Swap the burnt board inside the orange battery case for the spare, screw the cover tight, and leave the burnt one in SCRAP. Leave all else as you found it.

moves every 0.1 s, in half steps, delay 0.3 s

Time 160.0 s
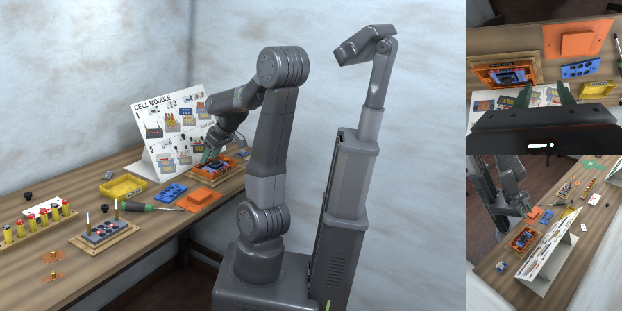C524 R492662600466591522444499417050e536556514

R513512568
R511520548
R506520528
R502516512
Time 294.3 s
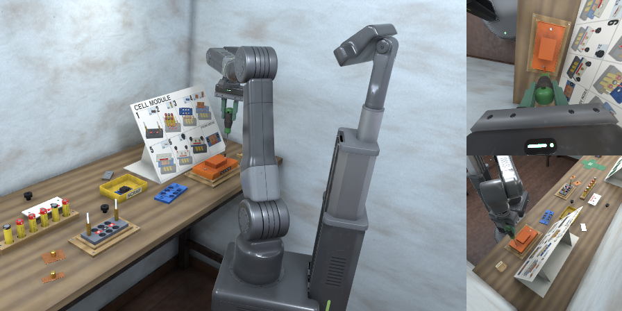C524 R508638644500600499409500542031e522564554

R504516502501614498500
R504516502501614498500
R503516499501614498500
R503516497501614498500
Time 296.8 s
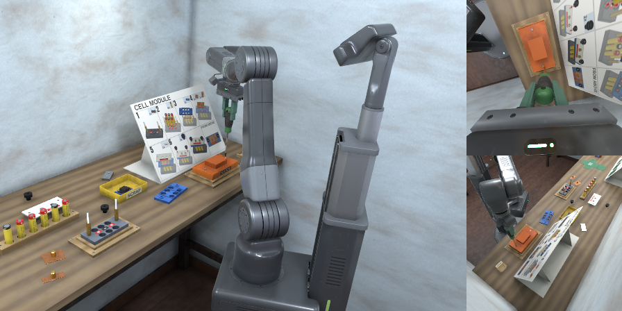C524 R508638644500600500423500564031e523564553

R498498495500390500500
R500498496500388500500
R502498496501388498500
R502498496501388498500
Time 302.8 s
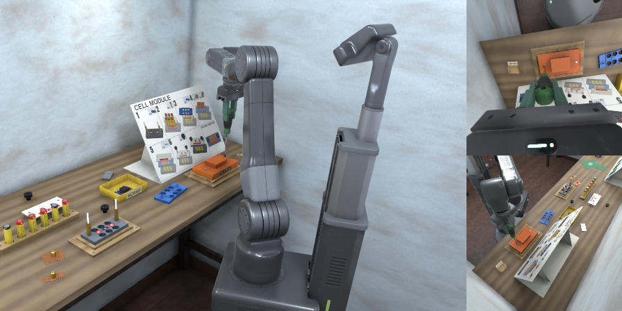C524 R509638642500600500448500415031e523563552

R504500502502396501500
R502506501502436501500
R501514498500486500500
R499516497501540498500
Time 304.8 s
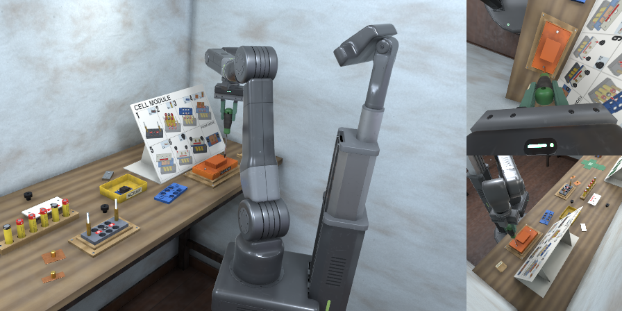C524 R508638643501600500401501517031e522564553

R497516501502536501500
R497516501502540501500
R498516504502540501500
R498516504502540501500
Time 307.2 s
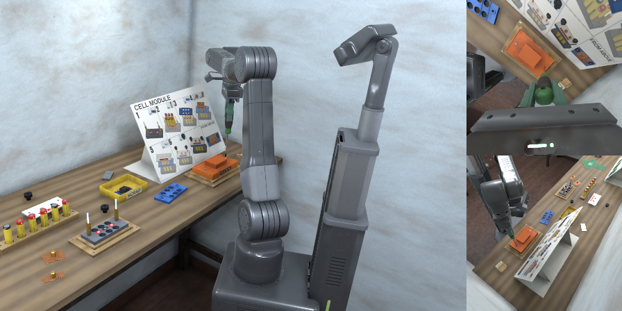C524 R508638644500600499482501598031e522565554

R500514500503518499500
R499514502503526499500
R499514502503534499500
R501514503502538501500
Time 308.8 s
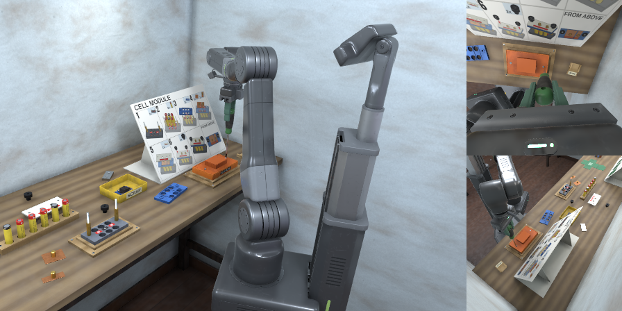C524 R509638644499600500539500592031e523564554

R500514500503516499500
R502514501503526499500
R502514501503536499500
R502514501503540499500
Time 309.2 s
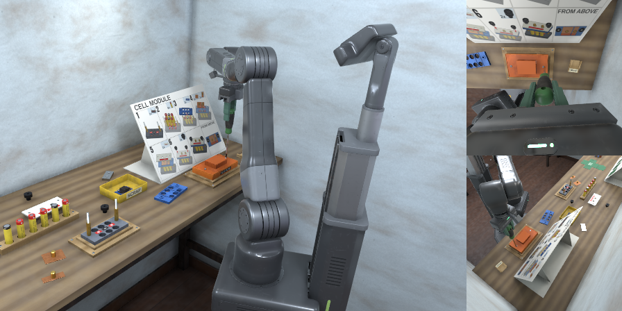C524 R509638644500600500549501587031e522565554

R502514501501538498500
R500514500501528498500
R500514500503520499500
R500514500503516499500
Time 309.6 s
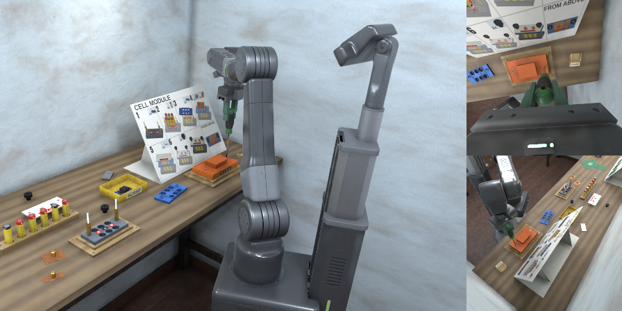C524 R509638644499600500567501574031e523564554

R500514500501514498500
R500514500501514498500
R500514500501514498500
hold
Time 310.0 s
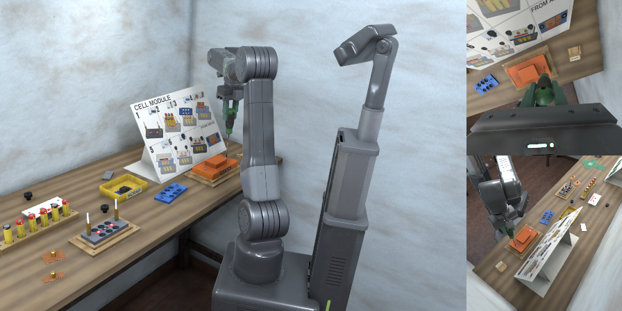C524 R509638644499600500579501562031e523564554

hold
R500514500503498499500
R500514500503496499500
hold
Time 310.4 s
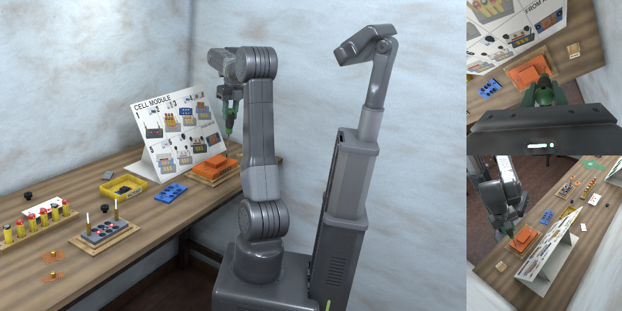C524 R509638644499600500583501556031e523564554

R500514500501500498500
hold
hold
R500506500
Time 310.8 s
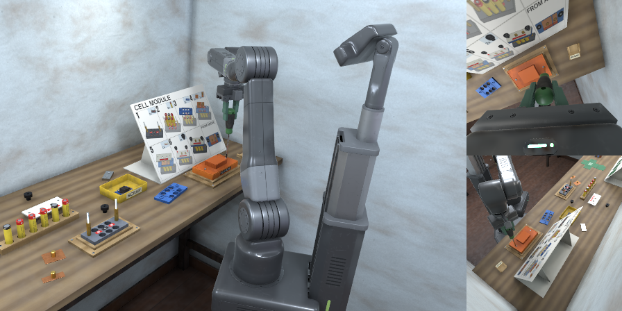C524 R509638644499600500582501558031e523564554

R500498500501494498500
R498496499503458499500
R496496498503420499500
R494496498500404500500
R494498498500400500500
R497500497500400500500
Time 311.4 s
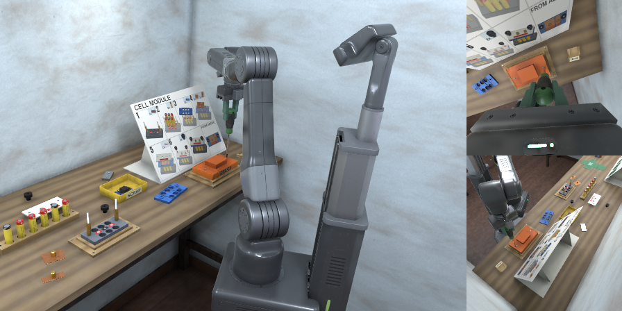C524 R509638645500600500573500569031e523564554

R498498495500400500500
R498498495500402500500
R498500495500408500500
R499508497500442500500
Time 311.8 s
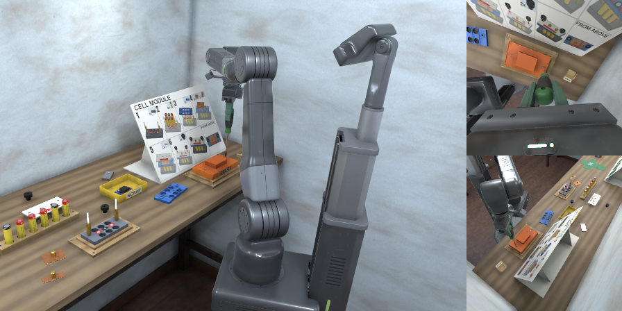C524 R508638644500600501506499600031e522564554

R499514497
R501512498500506500500
R501506498500514500500
R500506500500510500500
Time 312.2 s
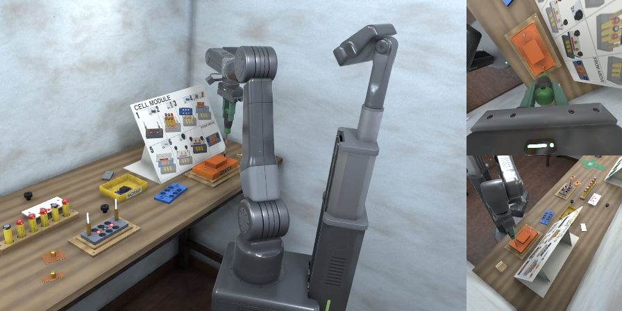C524 R508639644499600500446500584031e522564554

hold
R501506498501502498500
hold
hold
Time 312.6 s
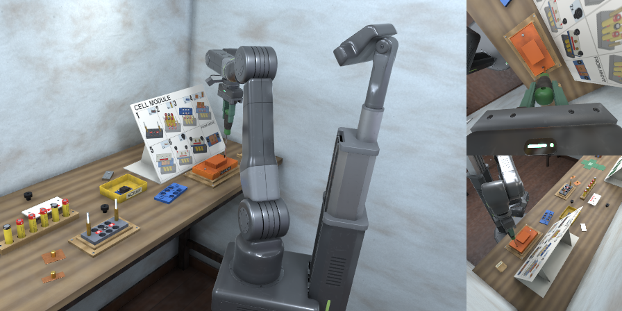C524 R508640644499600500450499587031e522564554

R500506500500516500500
R500506500500532500500
R500506500501536498500
R503506499501536498500
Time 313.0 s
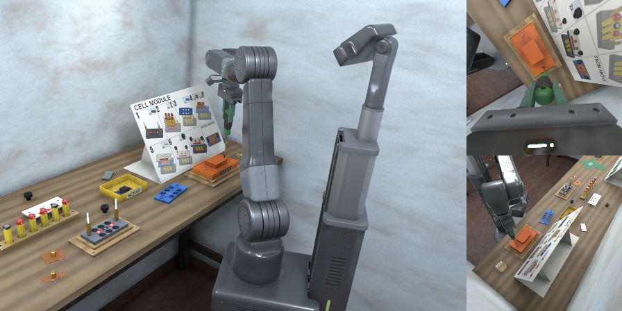C524 R508640644499600500451499587031e522564554

R503506499500538500500
R503506499501538498500
R503506499501536498500
R504506500501536498500
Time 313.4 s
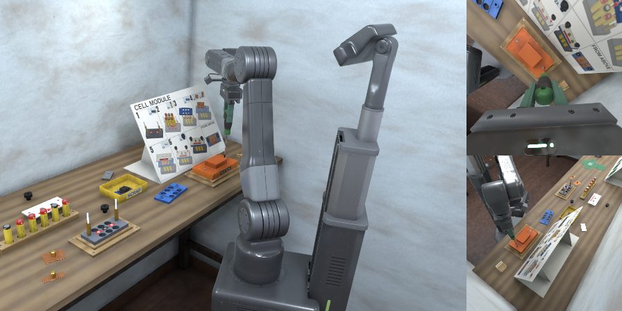C524 R508640644500600500470500595031e522564554

R504506500499538497500
R503506499499538497500
R503506499500536496500
R503506499500536496500
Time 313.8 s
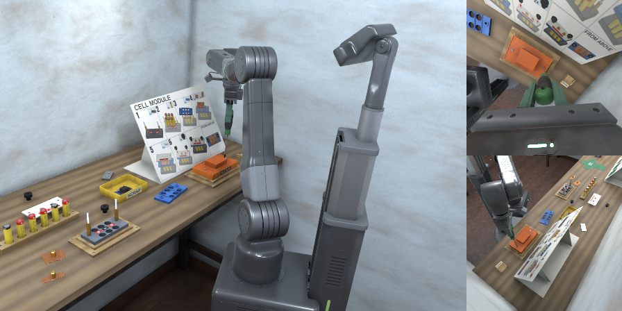C524 R508640644498600500501500600031e523564554

R504506500500538496500
R505506498501538498500
R505506498502536496500
R505506498500534496500
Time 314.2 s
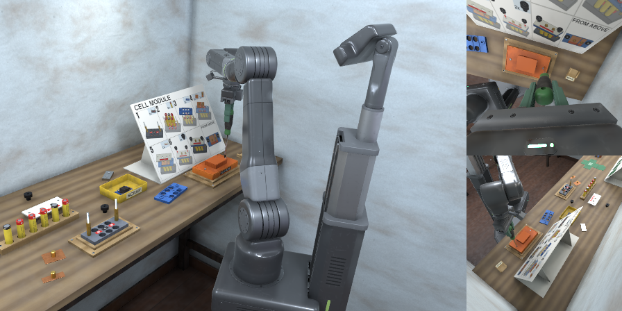C524 R508640645499600500528500596031e522565554

R503506499499526497500
R503506497499518497500
R503506497500514496500
R503506497500514496500
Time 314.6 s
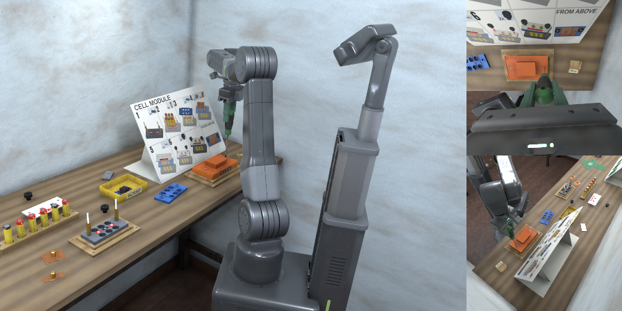C524 R509640645499600500552500585031e523564554

R503506497499514497500
R503506497499514497500
R503506497500522496500
R503506497500532496500
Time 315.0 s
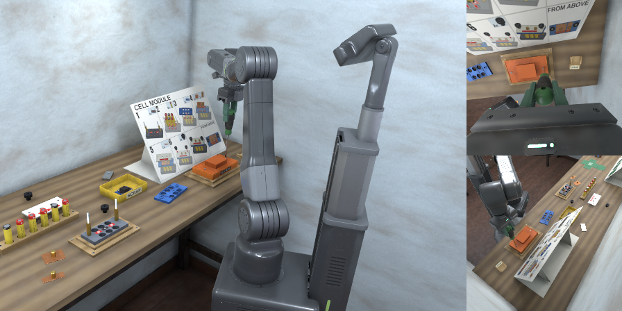C524 R509640645499600501561500579031e523564554

R503506497499536497500
R503506497499534497500
R503506497499522497500
hold
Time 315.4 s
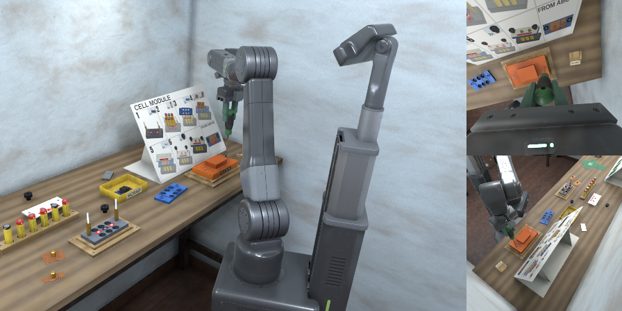C524 R509640645498600501574501568031e523564554

R502506496
hold
hold
R502506496498498495500
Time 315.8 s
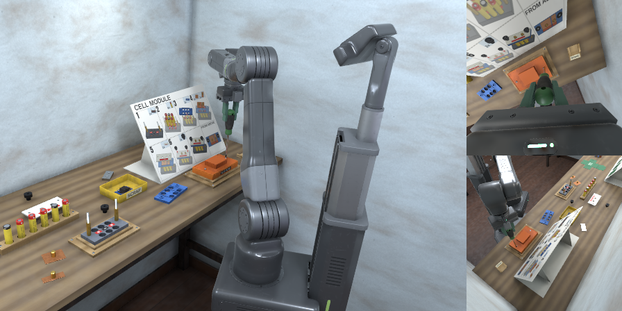C524 R509640645498600501583501555031e523564554

R502506496498494495500
R503506497499496497500
hold
hold
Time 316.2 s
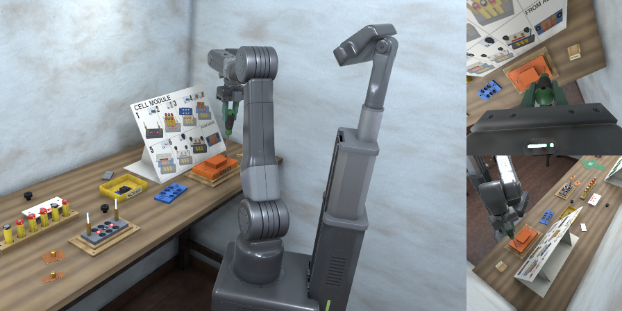C524 R509640645499600501583501556031e523564554

hold
R502496496
R502488496499494497500
R497488497499458497500
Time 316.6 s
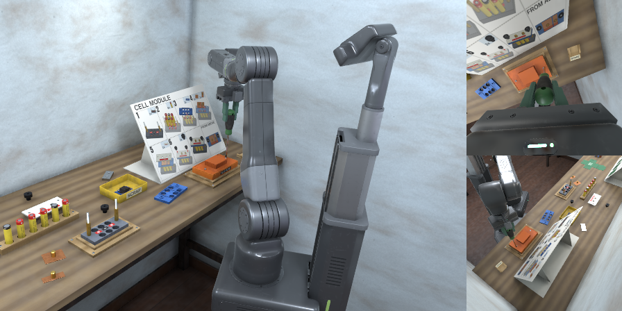C524 R509640645498600501582501558031e523564554

R496494498501420498500
R496498498500404500500
R497498497500400500500
R497498497500400500500
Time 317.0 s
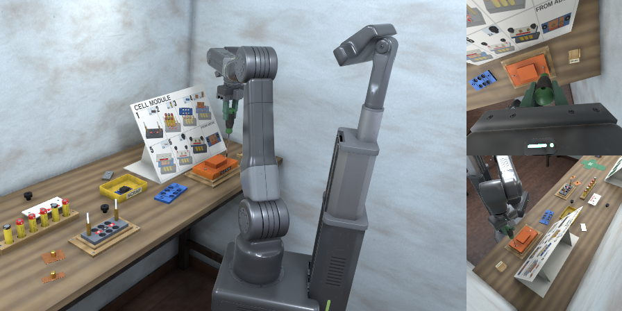C524 R509638645500600500567500575031e523564554

R495498496500400500500
R495498496500400500500
R498500495500408500500
R500508496500444500500
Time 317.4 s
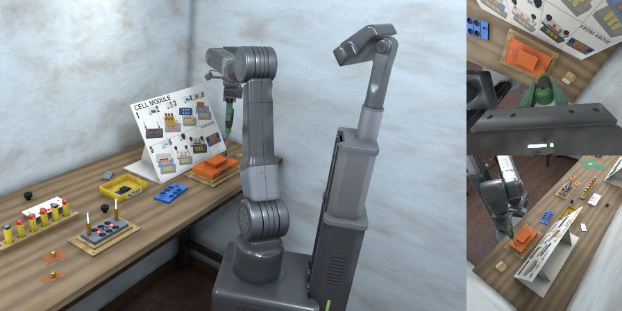C524 R508638644500600500496500600031e522564554

R501514498
R501510498500504500500
R501506498500514500500
hold
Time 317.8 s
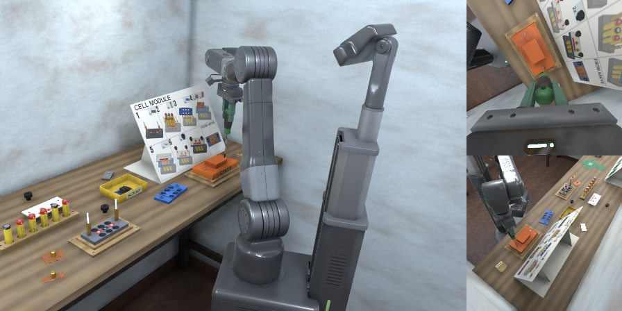C524 R508639644500600500446500584031e522564553

hold
R500506500500518500500
R500506500500532500500
R502506501500536500500
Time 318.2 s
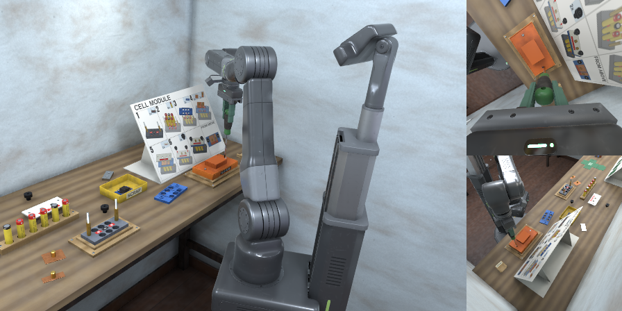C524 R508640644500600500450500587031e522564554

R503506499500538500500
R503506499501538498500
R501506498501536498500
R503506499501536498500
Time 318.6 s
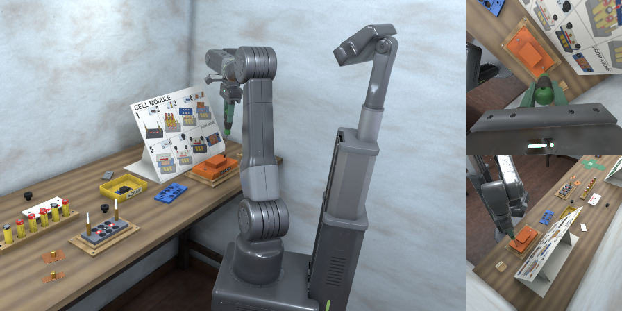C524 R508640644499600500467500594031e522564554

R503506499501536498500
R503506499501538498500
R503506499501538498500
R504506500499536497500
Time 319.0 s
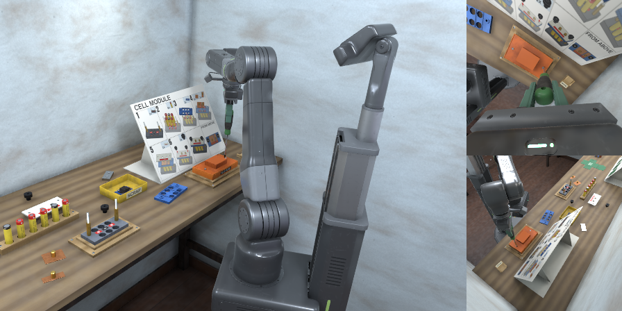C524 R508640644499600500497500600031e522564554

R504506500499536497500
R504506500500538496500
R503506497502538496500
R503506497502536496500
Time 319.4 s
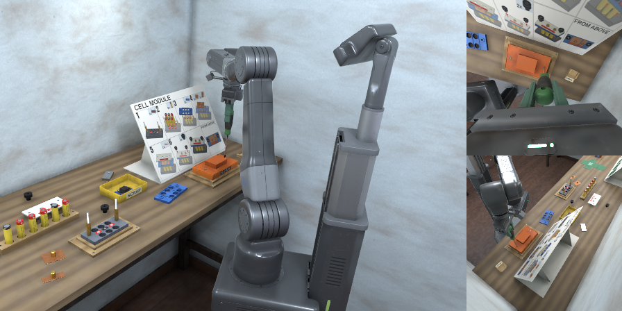C524 R508640645498600500524500597031e523564554

R503506499499536497500
R503506499499538497500
R503506497499538497500
R503506497499536497500
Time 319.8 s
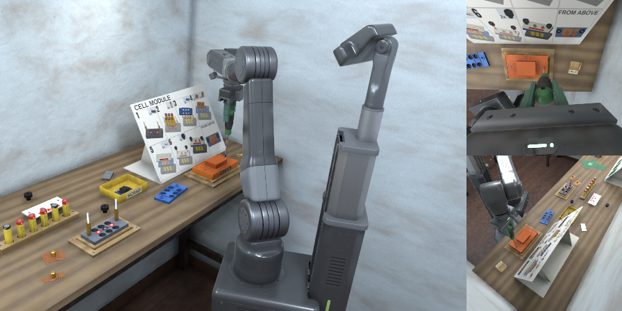C524 R509640645499600501550500587031e523564554

R503506497499536497500
R503506497500536496500
R504506495500534496500
R503506497499522497500
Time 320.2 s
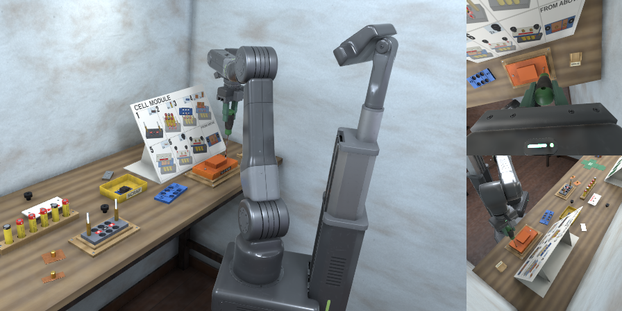C524 R509640645498600500571501570031e523564554

hold
R503506497
hold
hold
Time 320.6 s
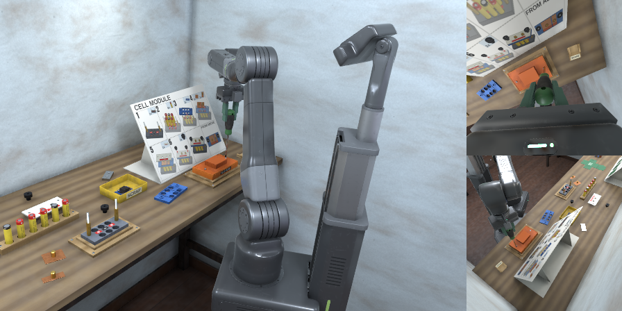C524 R509640645498600501583501555031e523564554

R502506496498498495500
R502506496498494495500
hold
hold
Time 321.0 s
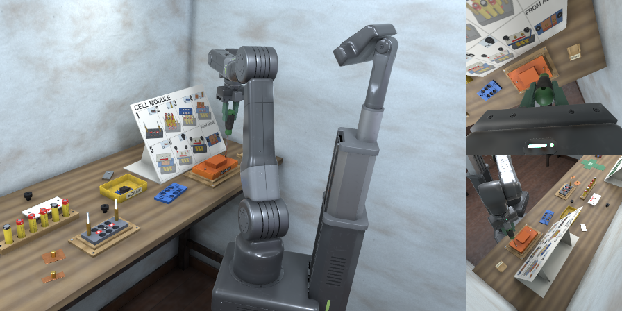C524 R509640645498600501583501556031e523564554

R503496497499500497500
R503488497499494497500
R499488497499458497500
R496494498500420500500
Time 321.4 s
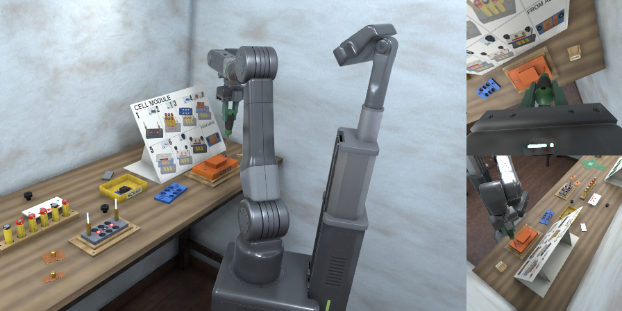C524 R509640645499600501582501558031e523564554

R494498498500404500500
R494498498500400500500
R495498496500400500500
R497498497500402500500
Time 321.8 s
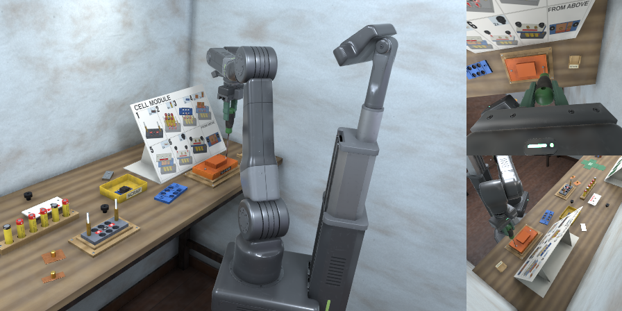C524 R509638645500600500551500586031e523564554

R498498495500402500500
R498500495500408500500
R500508496500442500500
R501514498
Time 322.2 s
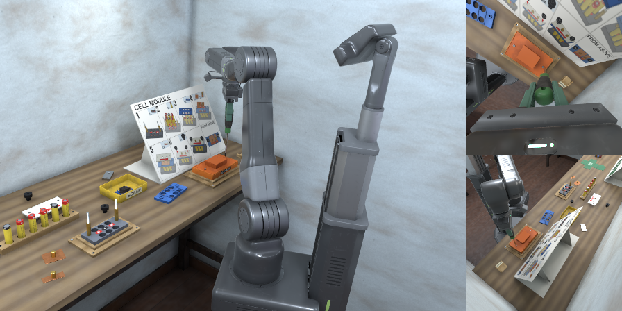C524 R508638644500600500478500597031e522564554

R501510498500504500500
R501504498500514500500
R501504498500512500500
hold
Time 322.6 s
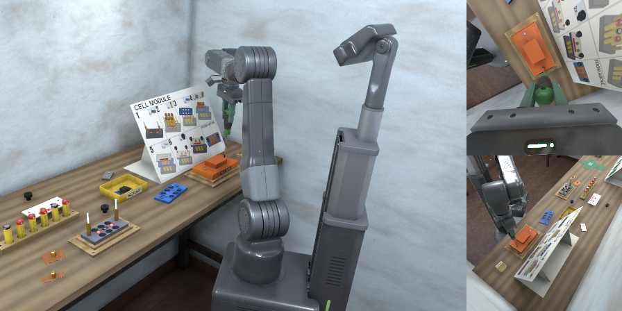C524 R508640644500600500446500584031e522564554

hold
R501506498500516500500
R500506500500532500500
R500504500500536500500
